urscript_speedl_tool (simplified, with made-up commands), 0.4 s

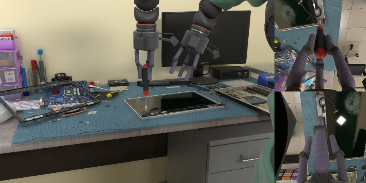R 145 215 953, -41 91 -10, -67 -23 71, 51. L 25 207 916, -2 100 8, 59 7 -81, 25. Camera 364, 0 28 96, 100 2 0

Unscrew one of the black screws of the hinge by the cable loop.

right: speedl(in_tool([0.000, 0.000, 0.000, 0.00, 0.00, 0.00]), a=5)
right: rq_move(127)
left: speedl(in_tool([-0.003, -0.006, -0.013, 0.01, 0.00, 1.80]), a=5)
left: rq_move(254)
